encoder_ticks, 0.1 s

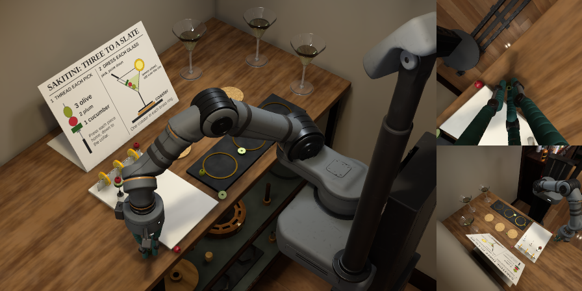R joints 4 -65 47 89 -13 51 48, 418 361 24, 0 0 -100, 0 100 0, 16. Torso joints 817. Camera -268 945 1369, 42 -54 -73, -78 -62 1
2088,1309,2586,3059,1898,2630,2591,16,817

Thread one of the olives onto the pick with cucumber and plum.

2076,1340,2532,3049,1875,2707,2550,12,818
